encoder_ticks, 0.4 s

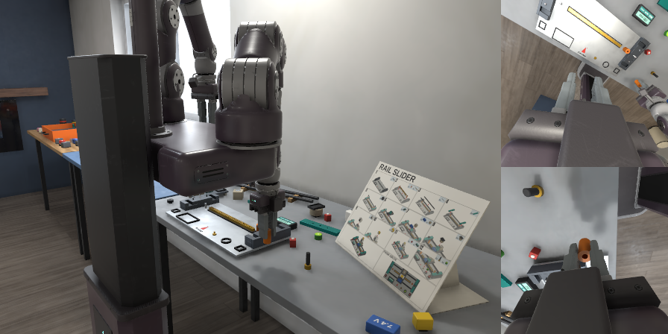R joints -42 58 25 104 0 -8 132, 279 7 101, 0 1 -100, -100 -1 0, 21. L joints 34 1 27 117 0 35 -14, 302 347 389, 1 1 -100, 34 -94 0, 30. Torso joints 907. Base. Camera -416 -807 567, 60 76 -24, 79 -62 -1
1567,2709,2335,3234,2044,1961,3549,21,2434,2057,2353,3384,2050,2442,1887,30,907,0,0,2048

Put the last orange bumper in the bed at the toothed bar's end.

1566,2709,2334,3234,2047,1962,3547,0,2435,2057,2353,3383,2051,2443,1885,30,907,25,85,2047
